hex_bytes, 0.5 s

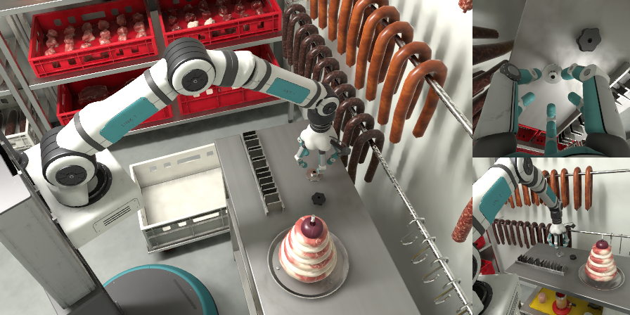R 182 1087 889, 0 100 0, -98 0 21, 64, tips 0 -40 146, 38 -12 146, 24 33 146, -24 32 146, -38 -12 146. Base. Camera 1163, -5 77 64, 100 6 0

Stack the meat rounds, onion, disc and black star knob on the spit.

82480A90E800800800A6F8008517FD7B18218027D37C78028327C4801844822802800800800
